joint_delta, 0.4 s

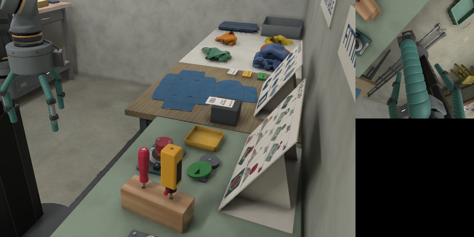R joints 40 -12 4 125 -16 60 -45, 407 -224 246, 1 0 -100, 1 -100 0, 127. Torso joints 816. Base. Camera 959 -800 646, -27 84 -47, 95 33 3

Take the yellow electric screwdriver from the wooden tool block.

R455494569399500490518450 B500500500
